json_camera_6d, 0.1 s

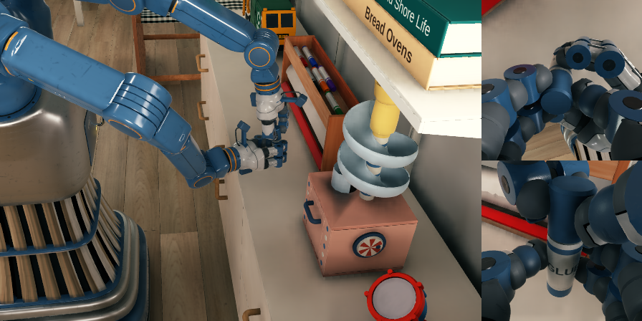R 85 -34 1255, 86 -25 45, 51 43 -74, 18, tips 0 -20 115, 15 21 117, -16 21 117. L 83 -76 1223, 17 76 62, -31 64 -70, 11, tips 0 17 115, 15 -16 117, -15 -16 116. Camera 805, 3 -81 -59
{"right": {"position": [0.085, -0.034, 1.255], "rotation": [0.007, -0.870, -0.492, 0.514, 0.425, -0.745], "gripper": 0.018, "thumb": [0.000, -0.020, 0.115], "index": [0.015, 0.021, 0.117], "middle": [-0.016, 0.021, 0.117]}, "left": {"position": [0.083, -0.076, 1.223], "rotation": [0.935, 0.076, -0.346, -0.311, 0.642, -0.700], "gripper": 0.011, "thumb": [0.000, 0.017, 0.115], "index": [0.015, -0.016, 0.117], "middle": [-0.015, -0.016, 0.116]}}

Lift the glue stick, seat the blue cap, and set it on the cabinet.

{"right": {"position": [0.085, -0.036, 1.254], "rotation": [0.003, -0.870, -0.494, 0.514, 0.425, -0.745], "gripper": 0.003, "thumb": [0.000, 0.000, 0.101], "index": [0.015, 0.000, 0.105], "middle": [-0.015, 0.000, 0.104]}, "left": {"position": [0.084, -0.068, 1.229], "rotation": [0.936, 0.083, -0.343, -0.313, 0.640, -0.702], "gripper": 0.000, "thumb": [0.000, 0.009, 0.110], "index": [0.010, -0.008, 0.112], "middle": [-0.011, -0.009, 0.113]}}
